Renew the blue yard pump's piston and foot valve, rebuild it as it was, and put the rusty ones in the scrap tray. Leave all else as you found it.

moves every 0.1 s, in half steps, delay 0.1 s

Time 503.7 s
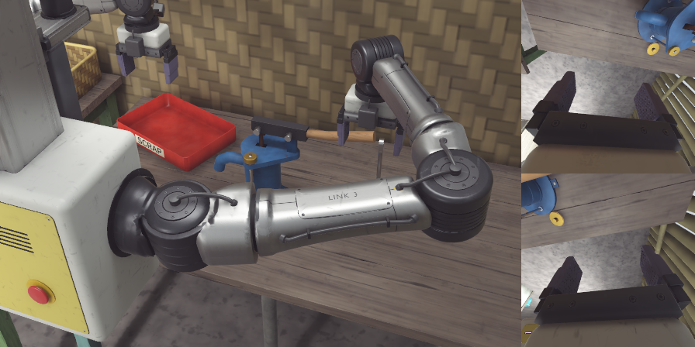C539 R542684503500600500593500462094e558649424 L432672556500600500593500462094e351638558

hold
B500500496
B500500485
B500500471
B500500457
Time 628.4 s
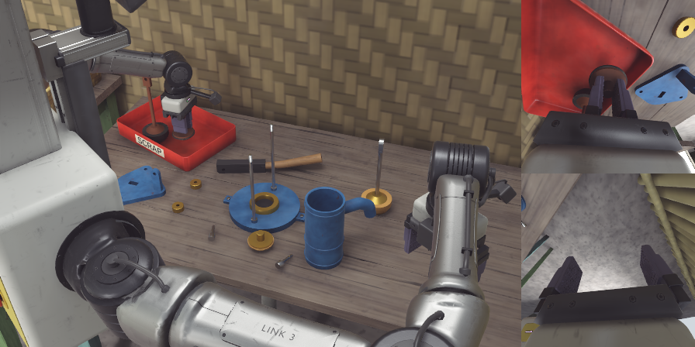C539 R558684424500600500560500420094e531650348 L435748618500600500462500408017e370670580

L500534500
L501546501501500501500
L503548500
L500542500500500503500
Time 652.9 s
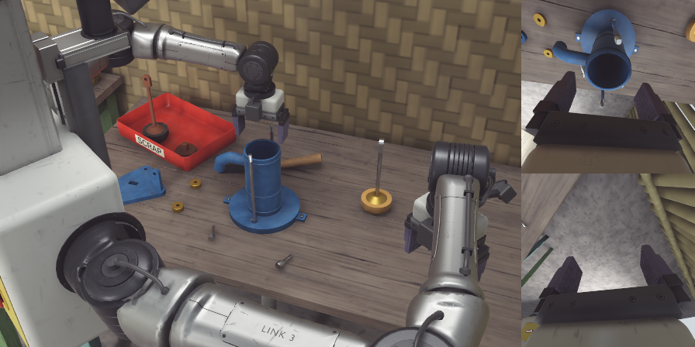C539 R558684424500600500560500420094e531650348 L489714558499600499593500463094e410659576

B509505465
B512508449
B514509440
L499500499501500499500 B515510438
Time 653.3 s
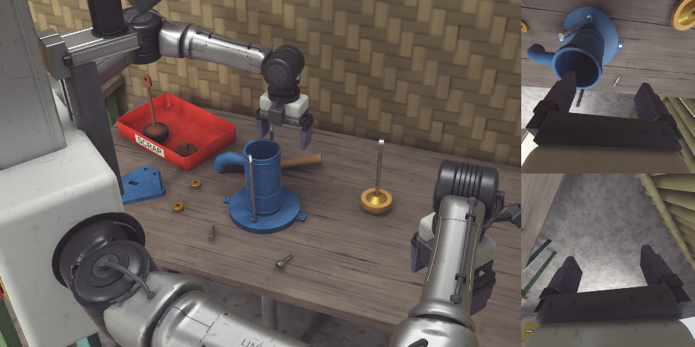C539 R558684410500600500551500414094e523650340 L505714552499600499588500452094e425659578

B513511441
B510510450
B507507465
B504503483
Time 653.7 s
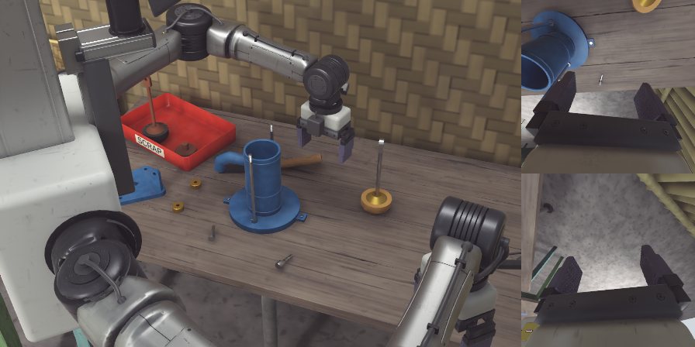C539 R553684392500600500535500406094e507650328 L525714540500600500579500438094e452659580

L500500500
hold
hold
hold
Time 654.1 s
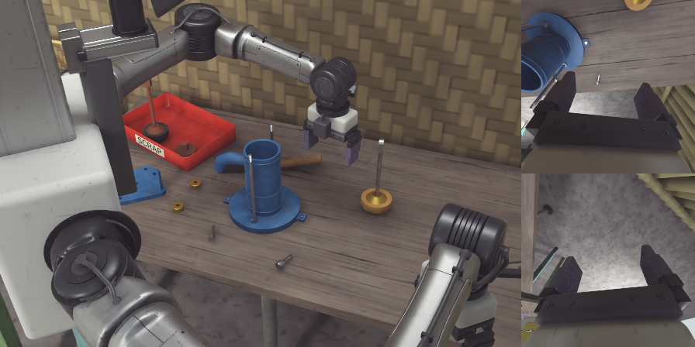C539 R553684390500600500534500406094e504650326 L527714539500600500578500437094e457659579

hold
hold
hold
L510498506500496500460
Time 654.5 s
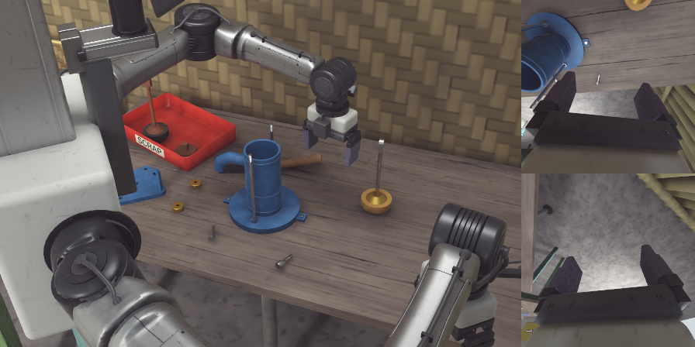C539 R553684390500600500534500406094e504650326 L527714539500600500578500437094e457659579

L526496515500492500460
L548492527500488500460
L568490541500480500500
L590488553501474499460
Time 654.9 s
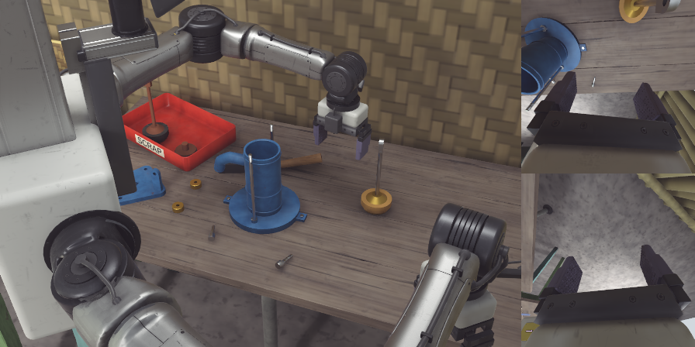C539 R553684390500600500534500406094e504650326 L535713544500600500582500443087e460659577

L601488561501472499460
Re500502500 L591496554501474499466e564500431
L572506542501478499500
L540516525501488499500
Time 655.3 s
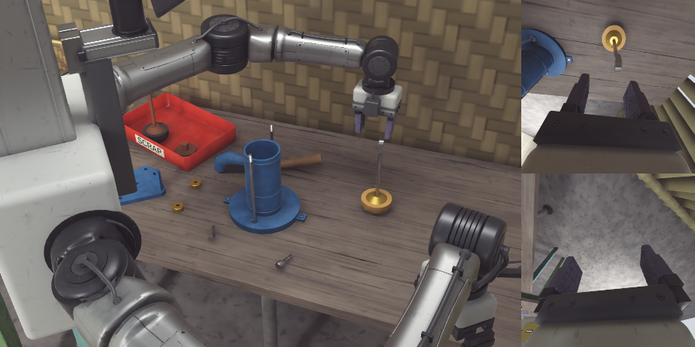C539 R553684390500600500534500406094e504650326 L555712555500600500592500461051e472660565

L512524508
L501518501
hold
hold
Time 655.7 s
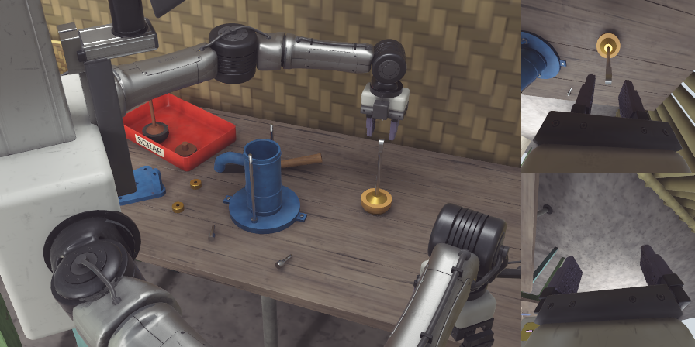C539 R553684390500600500534500406094e504650326 L558716557500600500593500464040e476662559

hold
L500506500500490500487
L500518500500484500500
L500536500500484500500
